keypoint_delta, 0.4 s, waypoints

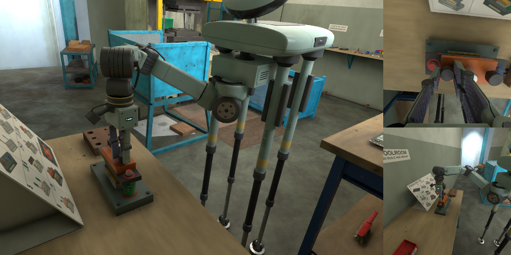R -159 381 580, 0 100 0, -65 0 76, 25. Base. Camera 523, 3 44 90, 100 -7 0

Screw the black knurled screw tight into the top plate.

R501501501462500496541500503 B500500500
